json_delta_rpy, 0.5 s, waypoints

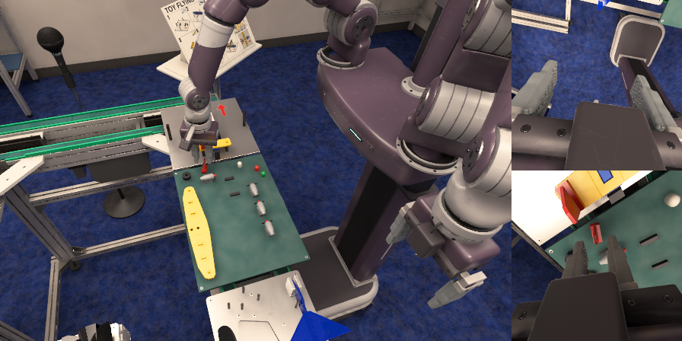R 478 -141 995, 0 -1 -100, -92 38 0, 27. L 252 399 1234, 0 0 -100, 0 -100 0, 94. Base. Camera 563 522 1685, -23 -62 -75, -95 32 3

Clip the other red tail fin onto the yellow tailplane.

{"right": {"position": {"x": 0.0, "y": -0.6, "z": -42.0}, "rotation": {"roll": 0.5, "pitch": -0.3, "yaw": 0.5}}, "left": {"position": {"x": 0.2, "y": 0.1, "z": -0.1}}, "base": {"forward": 0.1, "left": 0.2, "turn_left": 0.0}}
